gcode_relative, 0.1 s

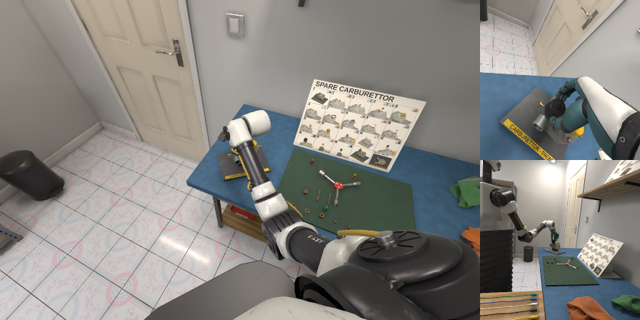R 579 -268 123, 5 -1 -100, 100 1 5, 42, tips 15 18 124, 24 75 126, 7 75 125, -10 40 66, -21 39 59. Base. Head -26 49. Camera 68 -37 694, 58 -28 -76, -43 -90 0

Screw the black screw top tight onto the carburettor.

G91 G1 X0.0 Y0.0 Z0.0 A0.2 B0.1 C11.0 S42.5
